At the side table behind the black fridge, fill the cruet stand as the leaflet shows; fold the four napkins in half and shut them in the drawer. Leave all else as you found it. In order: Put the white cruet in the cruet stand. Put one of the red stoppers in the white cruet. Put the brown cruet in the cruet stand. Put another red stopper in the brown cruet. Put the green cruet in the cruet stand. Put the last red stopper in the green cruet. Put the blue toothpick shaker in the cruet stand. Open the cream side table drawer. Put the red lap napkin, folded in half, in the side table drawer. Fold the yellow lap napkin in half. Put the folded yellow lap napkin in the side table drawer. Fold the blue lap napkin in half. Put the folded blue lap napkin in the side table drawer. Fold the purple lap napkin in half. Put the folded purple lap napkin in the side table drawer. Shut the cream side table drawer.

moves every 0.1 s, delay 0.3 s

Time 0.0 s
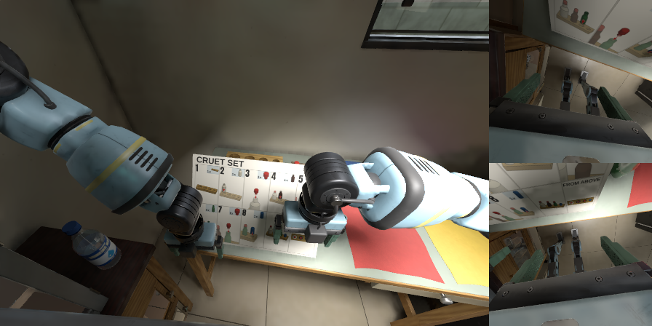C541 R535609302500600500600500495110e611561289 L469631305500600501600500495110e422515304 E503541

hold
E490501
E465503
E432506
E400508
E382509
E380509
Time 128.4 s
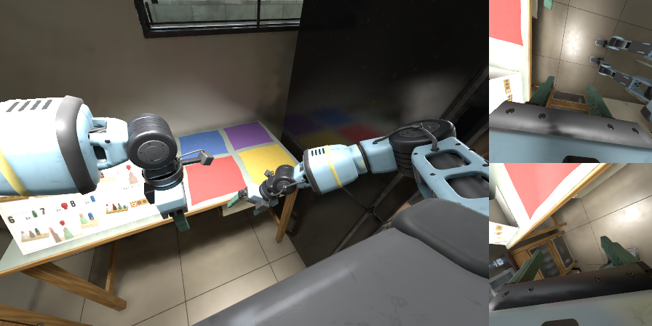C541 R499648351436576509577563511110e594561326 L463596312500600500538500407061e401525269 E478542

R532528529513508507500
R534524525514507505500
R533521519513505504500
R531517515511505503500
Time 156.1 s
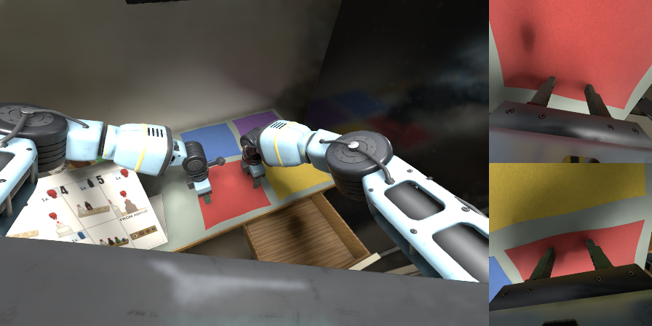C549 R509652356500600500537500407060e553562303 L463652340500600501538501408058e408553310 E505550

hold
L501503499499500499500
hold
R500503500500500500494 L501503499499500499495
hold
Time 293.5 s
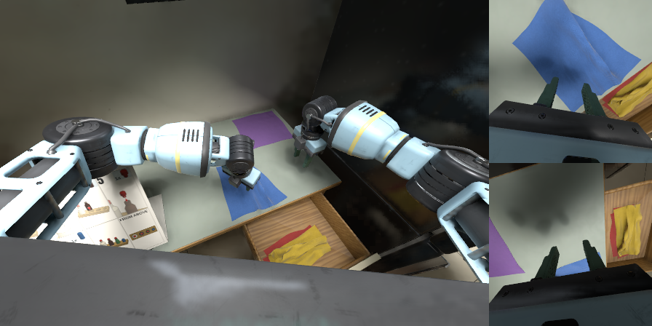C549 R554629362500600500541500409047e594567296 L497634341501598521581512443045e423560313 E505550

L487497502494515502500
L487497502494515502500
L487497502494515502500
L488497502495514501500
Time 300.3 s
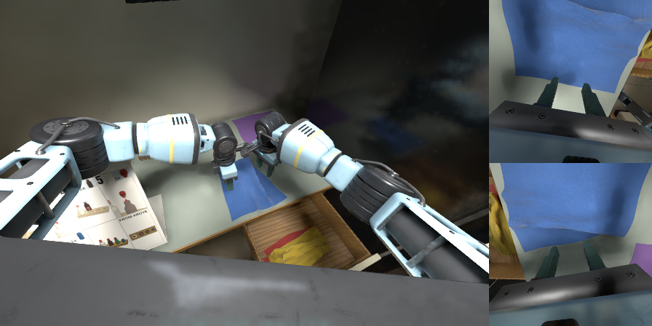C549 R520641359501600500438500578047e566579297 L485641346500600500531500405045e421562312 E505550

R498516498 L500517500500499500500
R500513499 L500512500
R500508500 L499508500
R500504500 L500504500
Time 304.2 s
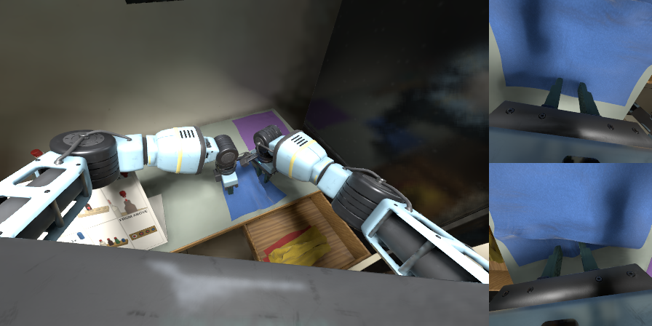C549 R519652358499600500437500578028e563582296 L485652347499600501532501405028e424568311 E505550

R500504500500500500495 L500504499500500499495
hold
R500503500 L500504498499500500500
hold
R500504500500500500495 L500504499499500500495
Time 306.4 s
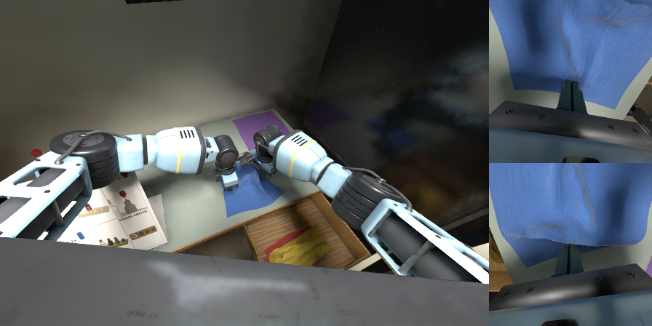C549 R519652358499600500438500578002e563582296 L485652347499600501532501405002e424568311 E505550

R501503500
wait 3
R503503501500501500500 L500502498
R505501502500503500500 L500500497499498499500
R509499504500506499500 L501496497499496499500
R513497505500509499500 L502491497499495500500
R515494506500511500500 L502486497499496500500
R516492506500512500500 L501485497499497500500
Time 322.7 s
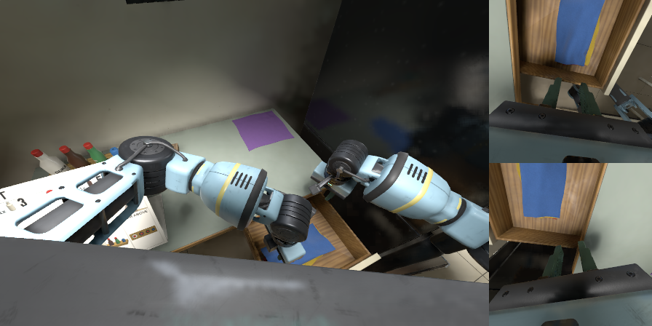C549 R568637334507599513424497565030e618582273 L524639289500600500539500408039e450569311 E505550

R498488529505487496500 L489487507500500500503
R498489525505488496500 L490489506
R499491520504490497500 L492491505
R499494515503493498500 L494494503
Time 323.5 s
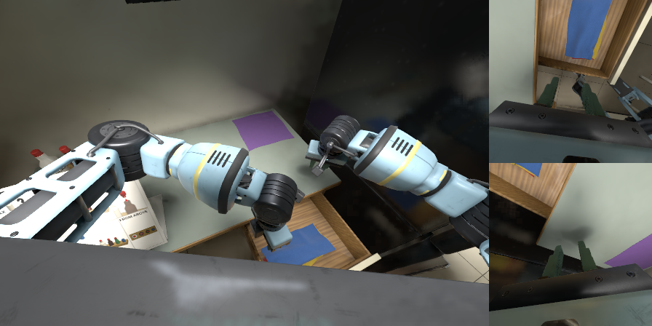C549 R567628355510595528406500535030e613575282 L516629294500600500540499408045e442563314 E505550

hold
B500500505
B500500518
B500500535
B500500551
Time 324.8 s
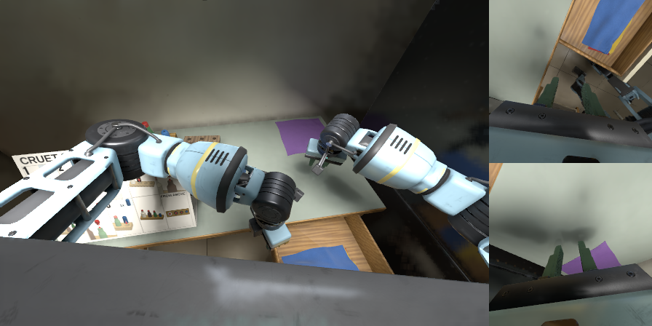C549 R567628356510595529406500534030e612575283 L516629294501600500540499408045e441563313 E505550

R504503509502498499500
R506505515504498499500
R508507520506497499500
R512509525507495498500
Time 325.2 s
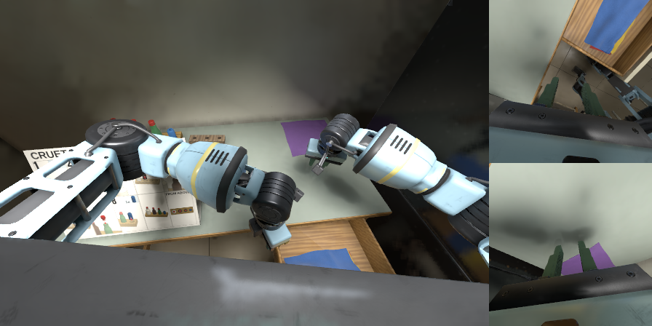C549 R567628357510595530405500533030e612575283 L516629294500600500540499408045e441563314 E505550

R514510530508495498500
R514510532509495498500
R514510532510494498500
R514510532510494498500
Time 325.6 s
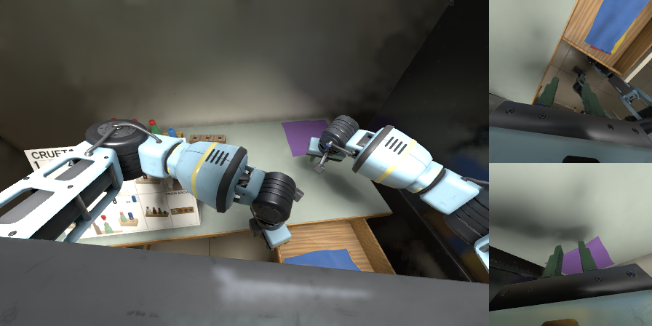C549 R571631367510592539404499527030e610576283 L516629294500600500540499408045e442563314 E505550

R514510532509495498500
R513510532509495498500
R514510533510494498500
R514511532510494498500
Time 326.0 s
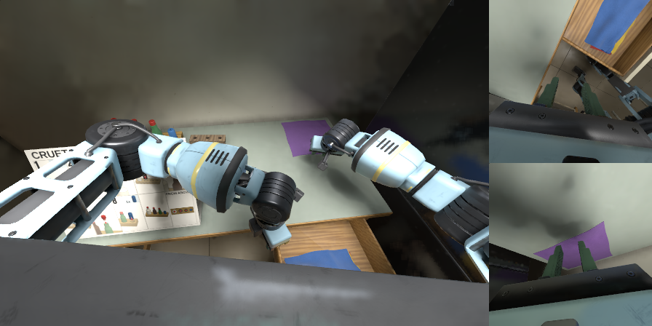C549 R578636381509585552402499519030e607578285 L516629294500600500540500408045e442563314 E505550

R512512530509495498500
R508516522506497499500
R503518513503498500500
R501516507
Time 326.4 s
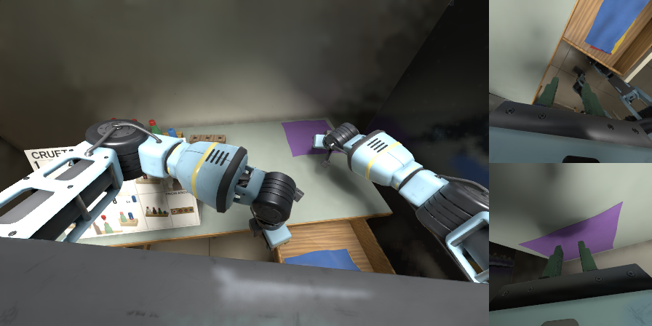C549 R584641395507577563401500511030e599580289 L516629294500600500540500408045e442563314 E505550

R500511503
R500506501
hold
hold
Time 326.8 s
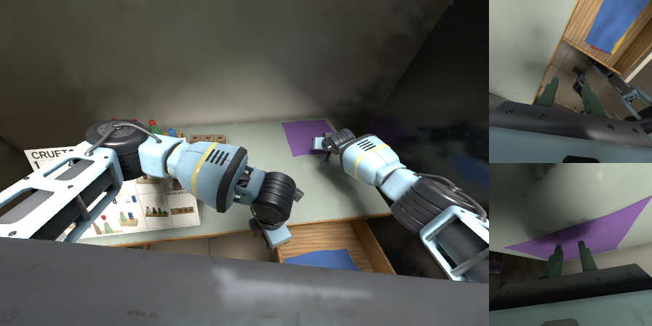C549 R585648401505574567400500508030e590581292 L516629294500600500540499408045e442563314 E505550

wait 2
R500502500
R500503500
R499503500
R499503500
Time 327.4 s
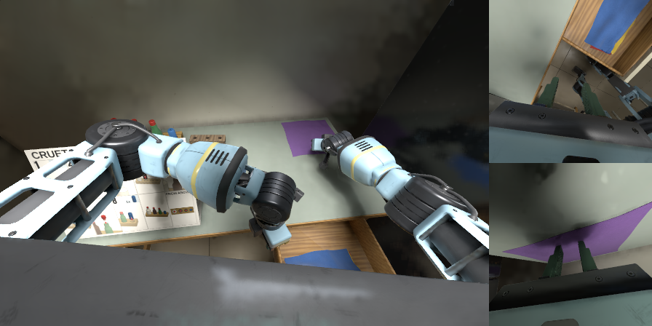C549 R585649401505574567400500508030e589581292 L516629294500600500540499408045e442563314 E505550

R500503500
R501503500
R500503500
R500504500500500500497
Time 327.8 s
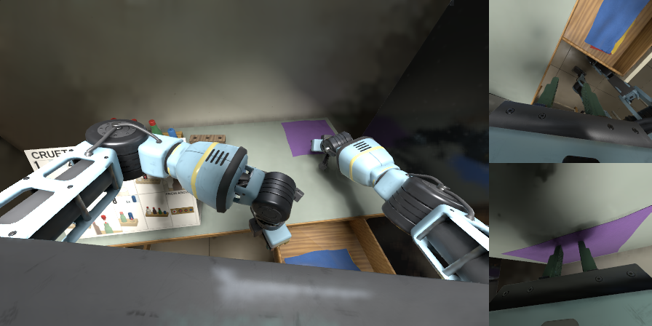C549 R585650401505574567400500508030e588582292 L516629294500600500540499408045e442563314 E505550

R500504500500500500509
hold
hold
hold
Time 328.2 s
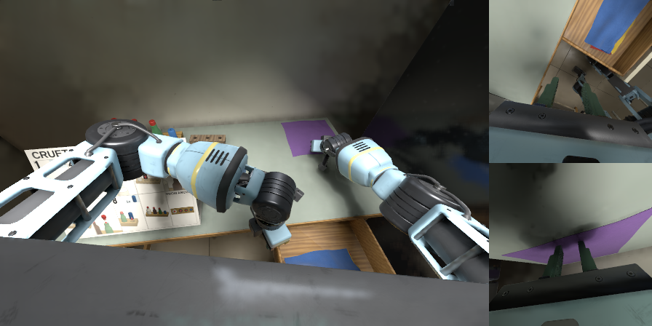C549 R585651401505574567400500508028e587582293 L516629294500600500540500408045e442563314 E505550

hold
R501503500499500500496
hold
hold
hold
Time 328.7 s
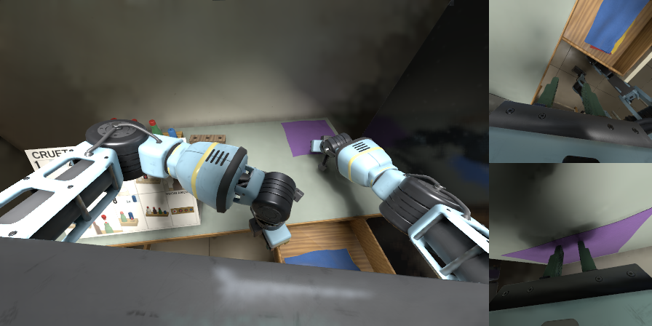C549 R585651401505574567400500508028e587582293 L516629294500600500540499408045e442563314 E505550

R500503499500500500496
hold
R500503499500500500497
hold
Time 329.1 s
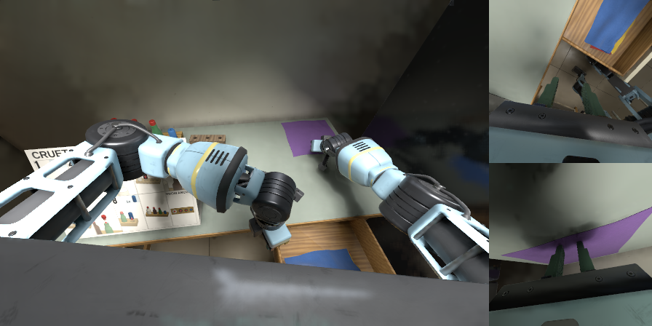C549 R585650401505574567400500508021e588582292 L516629294500600500540499408045e442563314 E505550

R500503499499500500497
hold
hold
hold
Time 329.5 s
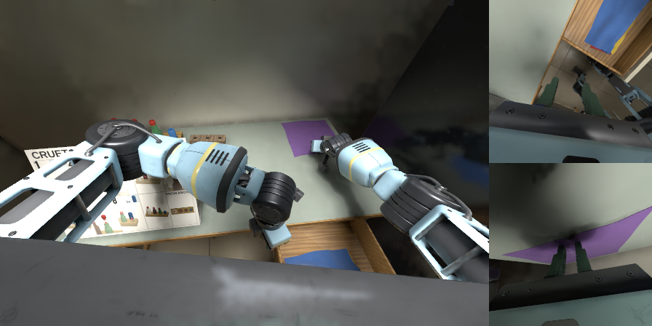C549 R585650401505574567400500508016e588582292 L516629294500600500540499408045e442563314 E505550

R501503499499501500496
hold
R501504499
hold
R501503499500500500496
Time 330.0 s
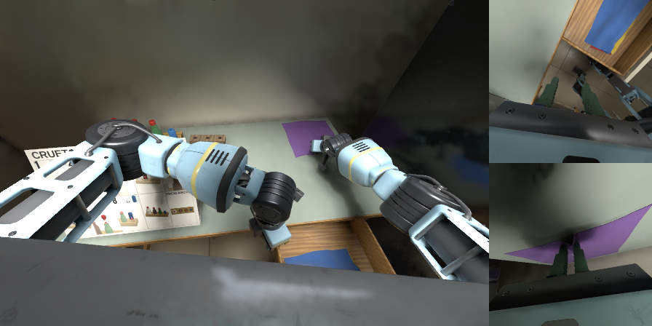C549 R585650401505574567400500509013e588582292 L516629294500600500540499408045e442563314 E505550

hold
R501504499
R501504499499500499500
R501504499499500499497
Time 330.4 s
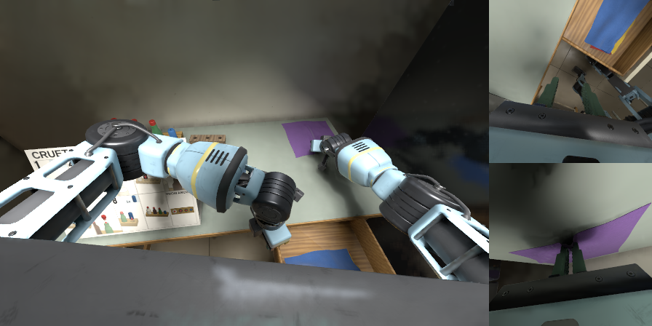C549 R585650401505574567400499508008e588582292 L516629294500600500540499408045e442563314 E505550

hold
R502503499499500500505
hold
R501504499499500500495
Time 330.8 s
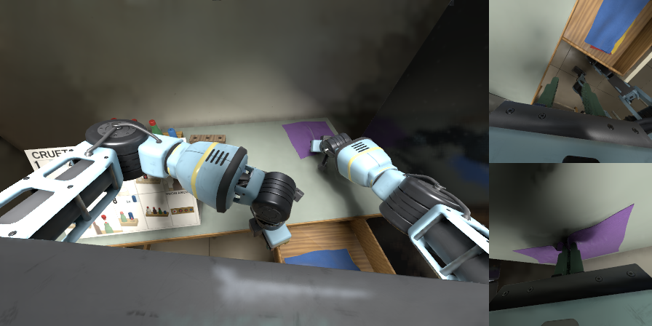C549 R585650401506574567400500508002e588582293 L516629294500600500540499408045e442563314 E505550

hold
R501503499
hold
R501504499
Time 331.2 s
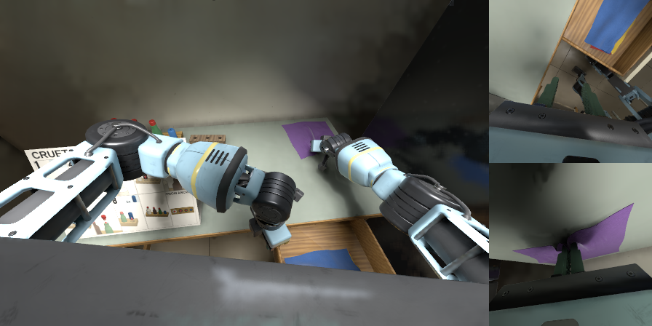C549 R585651401505574567400500508002e587582293 L516629294500600500540499408045e442563314 E505550

hold
hold
hold
hold
hold
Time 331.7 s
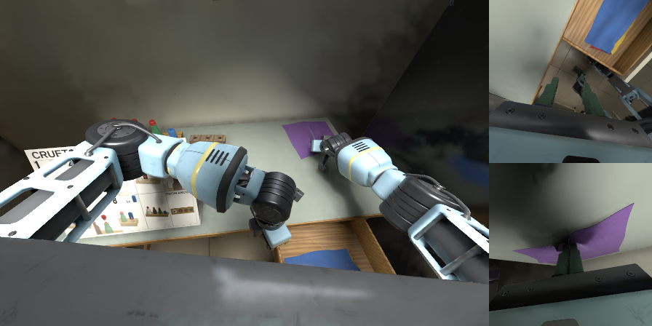C549 R585651401505574567400500508002e587582293 L516629294500600500540500408045e442563314 E505550

R500502497
R498501494
R495500490
R493499486498501500500
R491499482496502501500
R489500479495502501500
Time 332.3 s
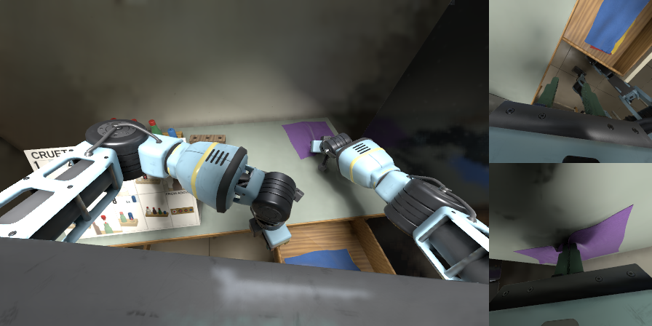C549 R584650399506574567400500508002e592583290 L516629294500600500540499408045e442563313 E505550

R488501478495502501500
R488501479495502501500
R488501479495501501500
R488501478495502501500
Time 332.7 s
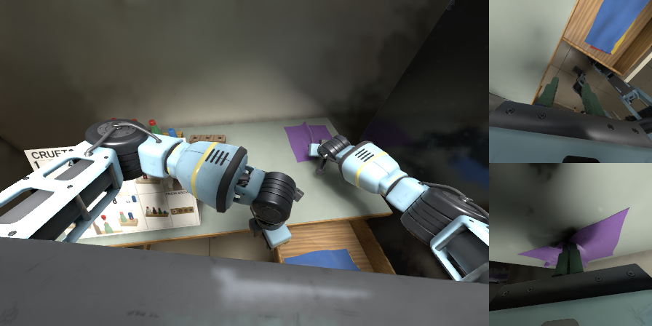C549 R579650390507578562401500512002e599584286 L516629294500600500540499408045e442563314 E505550

R488501479495502501500
R488501479494502501500
R488501479494502501500
R488501478495502501500
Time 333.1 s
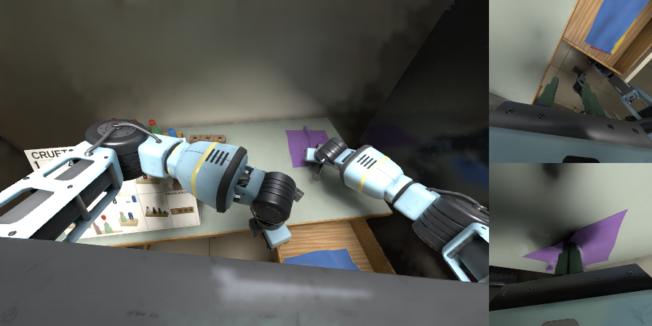C549 R574650381507583556401499514002e603585283 L516629294500600500540499408045e442563314 E505550

R489501478495502501500
R488501479495502502500
R488501479494502502500
R488501478494502501500
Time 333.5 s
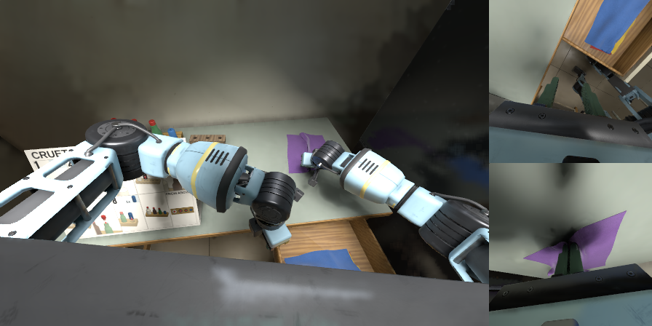C549 R569650371508587549402499517002e606586281 L516629294500600500540499408045e442563314 E505550

R488501478495502501500
R488502478495502501500
R488502479494502501500e501500499
R488502478494502501500e501500500
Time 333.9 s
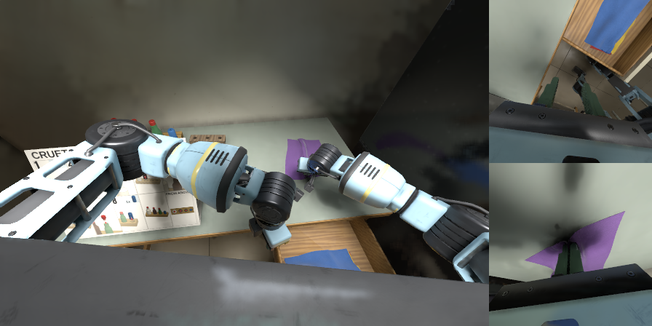C549 R564650362507590542402498520002e607587279 L516629294500600500540499408045e442563314 E505550

R488502478494502501500
R487502477494502501500
R487502477494502501500
R487503477494502502500
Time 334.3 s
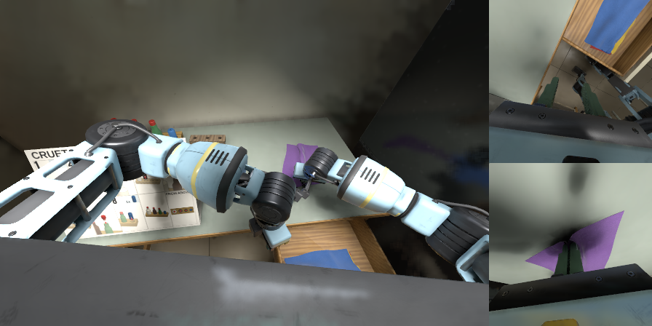C549 R559650352507593535403499524002e608587278 L516629294500600500540499408045e442563314 E505550

R487503477494502502500
R487503477494502501500
R487503477494502501500
R487503477493502502500
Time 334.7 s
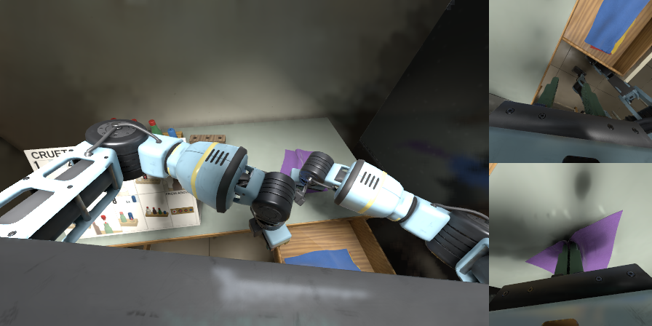C549 R554650343507596528404499527002e608589277 L516629294500600500540499408045e442563314 E505550

R488503479494502502500
R489503483495501501500
R492503487496501501500
R495503491
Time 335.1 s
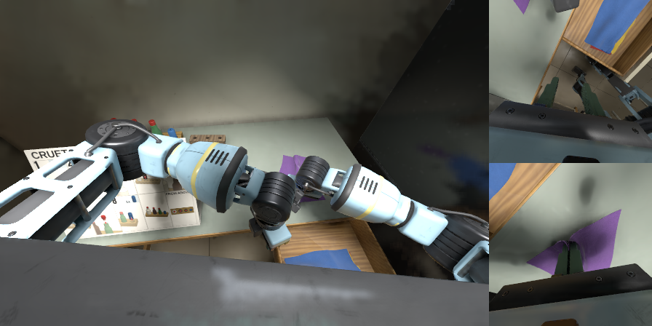C549 R549650334506598520405499530002e607591276 L516629294500600500540499408045e442563314 E505550

R497503495498500500500
hold
hold
hold
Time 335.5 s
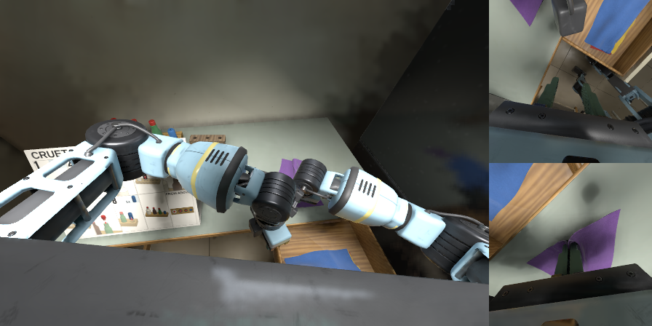C549 R546650330506598517405500531002e606592276 L516629294500600500540499408045e442563314 E505550

hold
hold
R499503499499500501510
R499503499499500501507
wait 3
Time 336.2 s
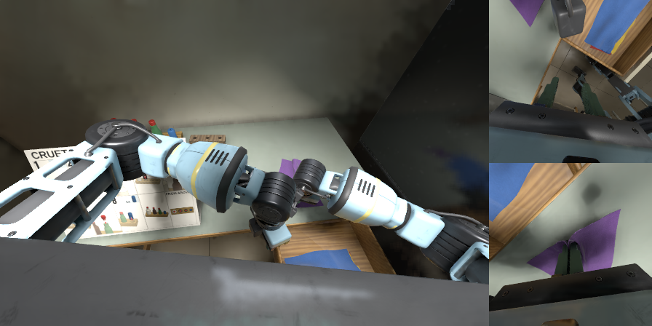C549 R546650330506598517405500531002e606592276 L516629294500600500540499408045e442563314 E505550

R500502499
R500500501500500500508
R500501500
R500502500
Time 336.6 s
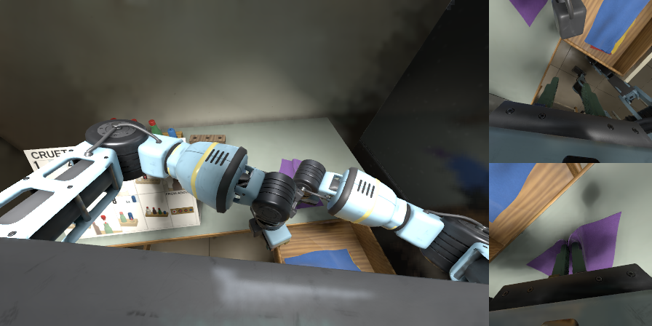C549 R546651330505599516405500531008e606592276 L516629294500600500540499408045e442563314 E505550

R501503500
R500503500
R500503500
hold
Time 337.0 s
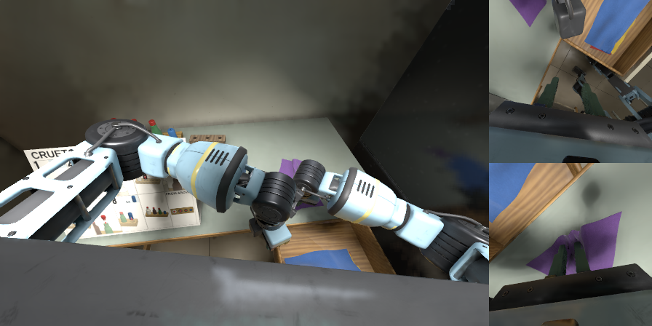C549 R546651330505598517405500531016e606592276 L516629294500600500540500408045e442563314 E505550

hold
hold
hold
R500502500
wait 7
R500503500
hold
R500502500
hold
hold
hold
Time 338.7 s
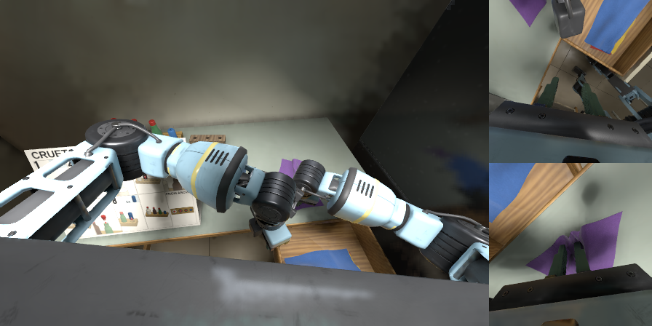C549 R546651330506598517405500531016e606592276 L516629294500600500540500408045e442563314 E505550

hold
hold
R500503500
hold
R500502500
hold
hold
hold
hold
R500503500
hold
R500502500
hold
hold
hold
hold
R500503500
hold
R500502500
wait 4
R500503500
hold
R500502500
R500502500500500500507
hold
hold
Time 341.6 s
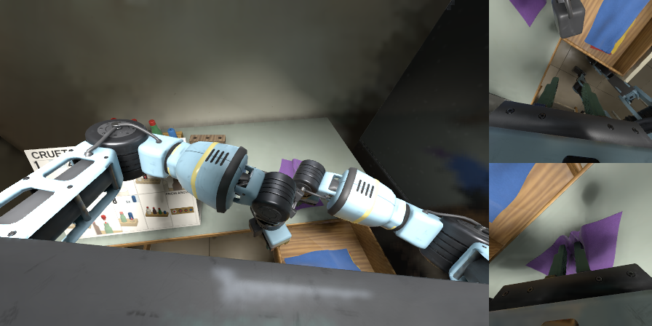C549 R546651330506598517405500531016e606592276 L516629294500600500540500408045e442563314 E505550

R500500500
R500500500500500500508
R500501500
R500502500
